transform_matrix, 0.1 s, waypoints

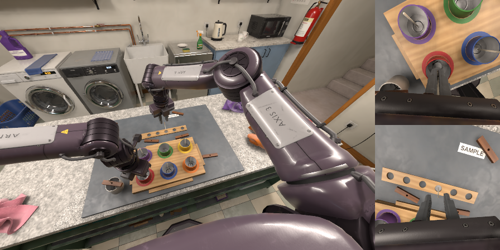R 632 -24 115, 11 4 -99, 35 -94 0, 24. L 383 107 80, 10 -6 -99, -49 -87 1, 2. Base. Camera 134 -20 598, 65 -18 -73, -26 -96 0
right matrix: 0.932 0.346 0.111 0.632 0.343 -0.938 0.042 -0.024 0.118 -0.001 -0.993 0.115; gripper: 0.024
left matrix: 0.864 -0.494 0.101 0.383 -0.489 -0.870 -0.065 0.107 0.120 0.006 -0.993 0.080; gripper: 0.002
base: 0.000 0.000 0.000

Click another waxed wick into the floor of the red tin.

right matrix: 0.932 0.345 0.110 0.632 0.343 -0.938 0.042 -0.024 0.118 -0.001 -0.993 0.115
left matrix: 0.863 -0.496 0.101 0.384 -0.491 -0.869 -0.064 0.106 0.120 0.006 -0.993 0.080; gripper: 0.000
base: 0.001 0.000 0.000
